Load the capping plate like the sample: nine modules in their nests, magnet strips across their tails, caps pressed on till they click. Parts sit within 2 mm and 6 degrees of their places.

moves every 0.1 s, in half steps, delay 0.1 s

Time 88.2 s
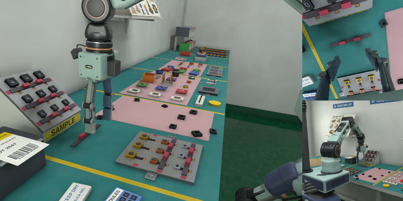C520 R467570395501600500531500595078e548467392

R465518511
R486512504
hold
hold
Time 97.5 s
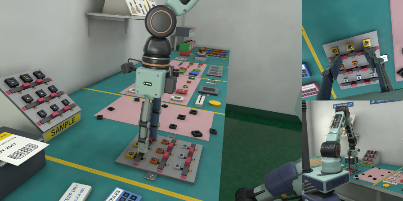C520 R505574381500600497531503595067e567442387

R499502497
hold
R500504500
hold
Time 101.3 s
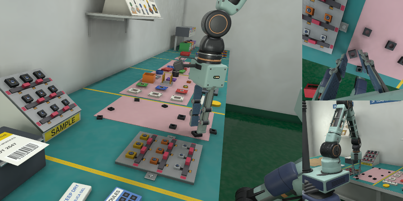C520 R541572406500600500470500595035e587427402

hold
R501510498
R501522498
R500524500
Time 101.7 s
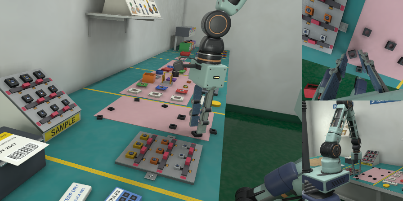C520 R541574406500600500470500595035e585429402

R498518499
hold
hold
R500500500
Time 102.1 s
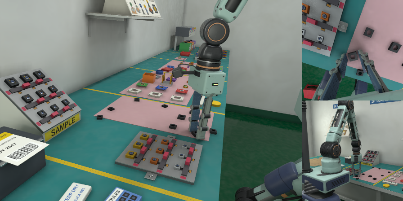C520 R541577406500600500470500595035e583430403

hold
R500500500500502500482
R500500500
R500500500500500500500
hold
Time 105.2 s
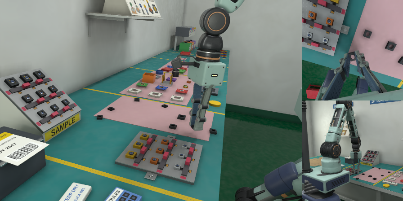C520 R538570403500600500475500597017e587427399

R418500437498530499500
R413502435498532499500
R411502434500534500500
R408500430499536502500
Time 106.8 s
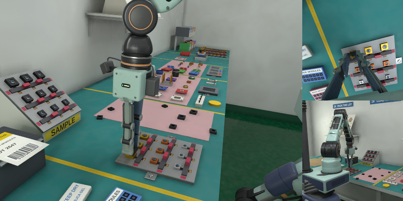C520 R494572371500600500531500595023e562447381

hold
hold
R501504503
R501510503
R501512503
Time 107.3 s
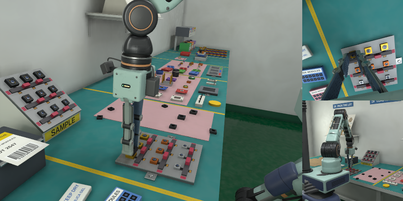C520 R494573371500600500531500595024e562447381

R500512500
R500510500
R500508500
R500506500
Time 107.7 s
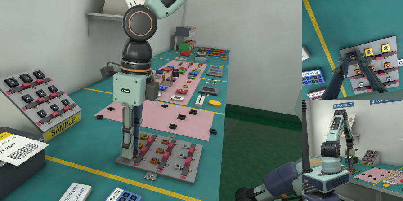C520 R494575371500600500531500595024e561448381

hold
hold
R500502500500500500511
hold
hold
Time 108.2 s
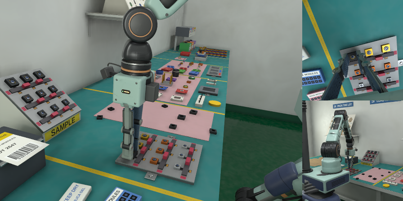C520 R494576371500600500531500595030e561449381

hold
R500492500
R500478500
R503470506
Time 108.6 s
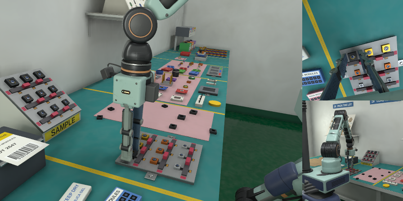C520 R494574371500600500531500595035e562447381

R511468517
R526476541
R539486567
R551498587
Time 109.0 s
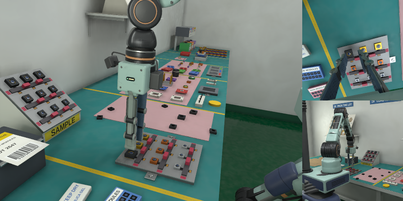C520 R498569377500600500531500595035e567442385

R557500597
R561500601
R563500602
R564500605503498499500
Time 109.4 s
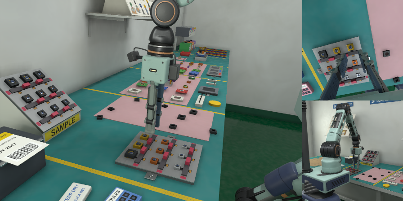C520 R511569398500600499531501595035e574435396

R560500600
R560502603
R561502601
R554506590
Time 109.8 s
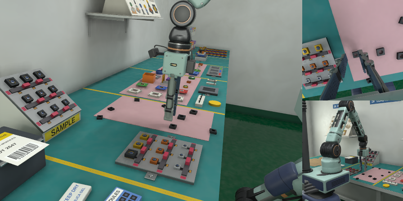C520 R524569420499600500530500595035e581432406

R546514575
R532518551
R515516526
R504510509
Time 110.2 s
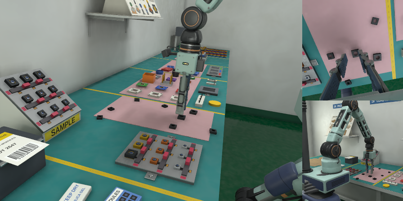C520 R533572434500600499530501595035e582432412

hold
R500502500
hold
hold
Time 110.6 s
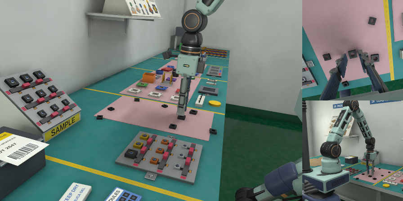C520 R533573435500600500530500595035e582433412

R500510500
R501520498
R501522498
R501518498
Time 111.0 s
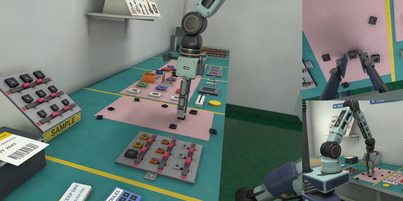C520 R534575435500600500530500595035e580434413

R500512500
hold
hold
hold
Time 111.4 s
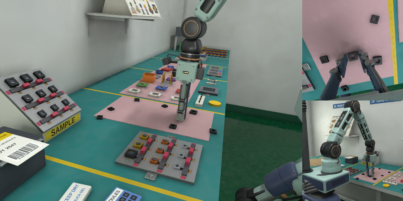C520 R534577435500600500530500595035e579435413

R500500500500502500482
hold
hold
hold
R500500500500500500494
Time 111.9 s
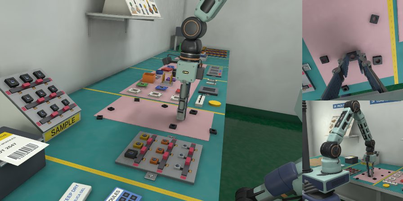C520 R534577435500600500531500595018e579435413

hold
hold
hold
R500484500
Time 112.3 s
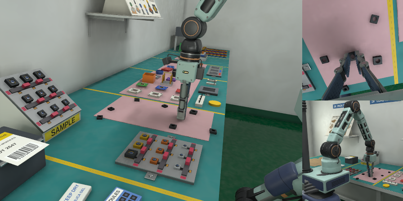C520 R534577435500600500531500595017e579435413

R498470499
R491464488
R481468472
R465480447
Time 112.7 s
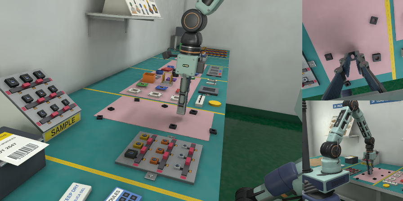C520 R531570432500600500531500595017e582432410

R450492423
R438500408
R435502401
R433500398
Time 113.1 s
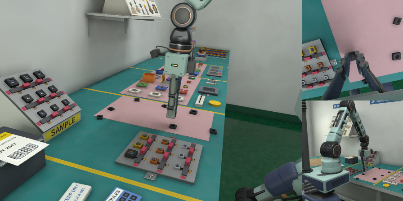C520 R519570414500600501531499595017e576434401

R432500395
R433500398
R436502404
R445508416497500501500
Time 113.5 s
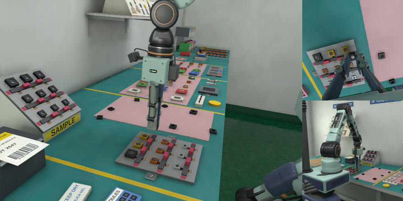C520 R504570391500600501531499595017e569440390

R460512440
R475510466
R489508483
R497504496499500502496
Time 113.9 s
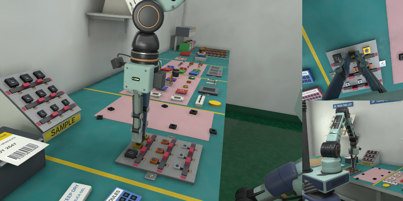C520 R498572383500600500531500595019e564444386

hold
R500500500
hold
R500500500
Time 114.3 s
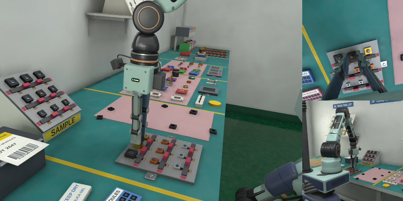C520 R498572382500600500531500595022e564444387

R500500500500500500490
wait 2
R500504500
R500508500
R500510500
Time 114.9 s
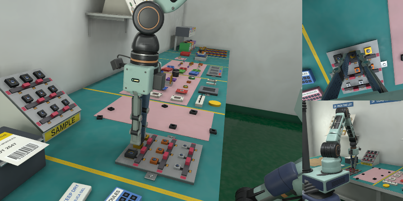C520 R498573382500600500531500595024e564444387

R500512500
R500512500
R500510500
R500506500
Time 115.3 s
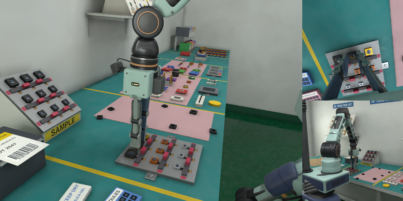C520 R498575382500600500531500595024e563445386

hold
hold
R500502500500500500510
hold
hold
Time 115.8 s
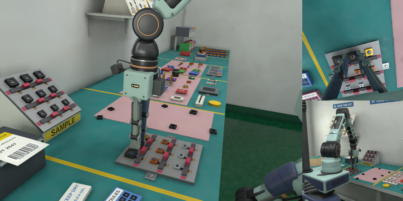C520 R498575382500600500531500595027e563446386

hold
R500492500
R500478500
R505470507
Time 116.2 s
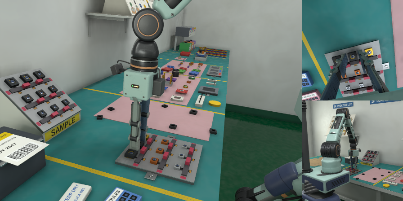C520 R498574382500600500531500595034e564444386

R515468519
R530476541
R550488568501504498500
R563498589
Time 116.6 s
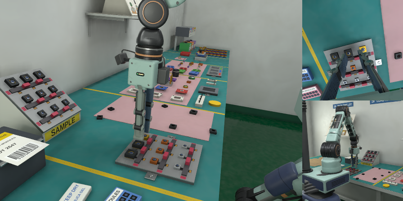C520 R503569389500600500532500595034e570439391

R570500602500504500500
R576500607500504500500
R578500608500504500500
R576500607501506498500
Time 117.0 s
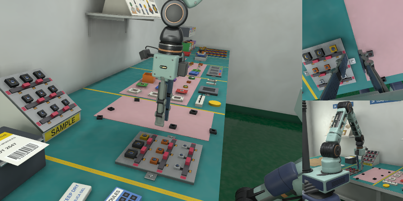C520 R519569410500600500535500594034e578433401

R575500604
R575500604501504498500
R575502604501504498500
R567508595503504499500
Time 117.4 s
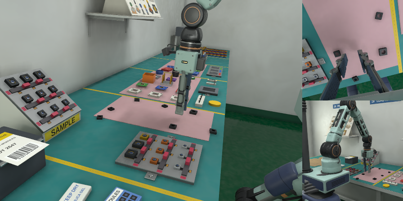C520 R536569433500600499538501593034e586430411

R552514576503504499500
R539518550
R521516529
R506510510
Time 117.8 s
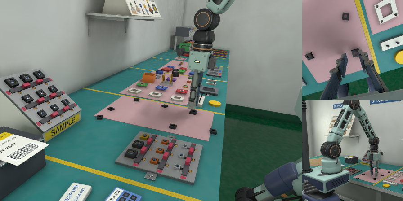C520 R546572448500600500540500592034e588430417

hold
hold
hold
R498510499
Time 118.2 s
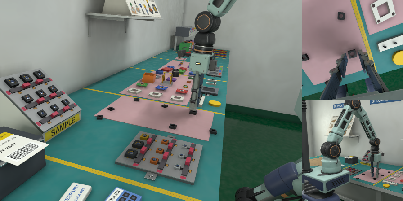C520 R547573448500600500540500592034e587431417

R498520499500502500500
R498524499
R498518499
R500510500
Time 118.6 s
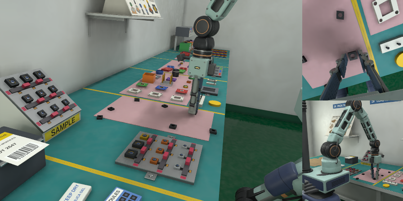C520 R546577448500600500541500591034e584433419

hold
R501500498
hold
R500500500500500500483
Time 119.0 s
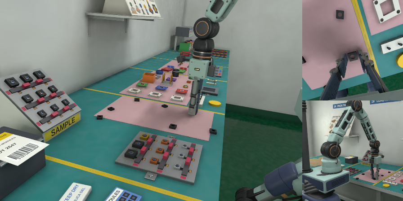C520 R546577448500600500541500591034e584433419

hold
hold
hold
R500500500500500500497
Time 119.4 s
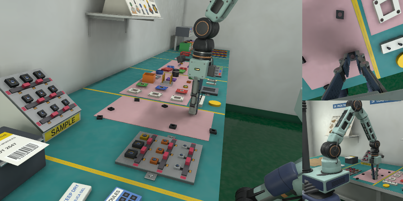C520 R546577448500600500541500591018e584433419

hold
hold
hold
R500486500
R498470499
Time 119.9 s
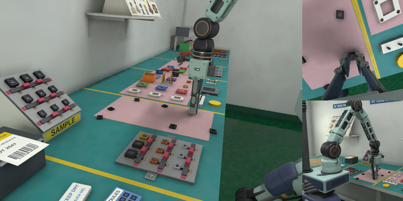C520 R546576448500600500541500591017e585433419

R492462489
R481466476500498500500
R461480454500496500500
R447494435
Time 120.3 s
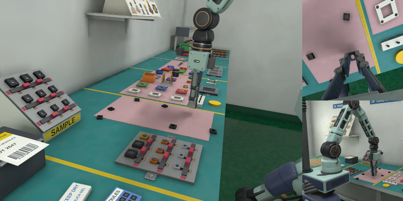C520 R542569443500600500539500592017e587430413

R436500420498496499500
R431500413498494499500
R431500413
R429500412499496502500
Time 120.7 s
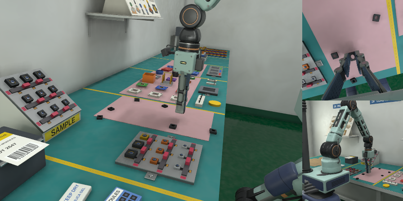C520 R527569425501600500537499593017e580432406

R429500412499494502500
R430500415
R431502413499496502500
R434502416499494502500
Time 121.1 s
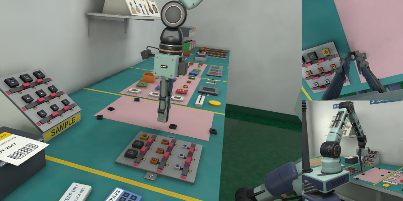C520 R512570406501600500533499594017e573436397

R444506431
R456512447
R474512468499498502500
R490508485
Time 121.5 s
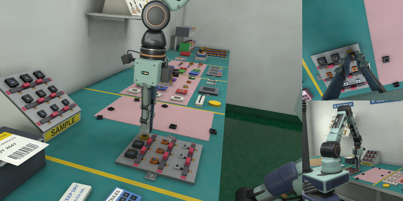C520 R502572394500600501531499595018e567441392

hold
R498500499
hold
hold
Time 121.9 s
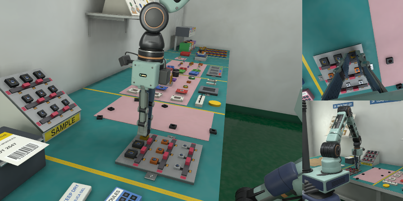C520 R502572394500600500531500595022e566442392

R502504501
R502510501
R502512501500500500490
R500512500
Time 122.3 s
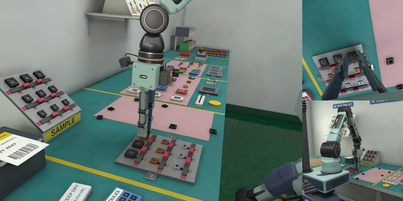C520 R502573394500600500531500595023e566442392

R500512500
R500510500
hold
hold
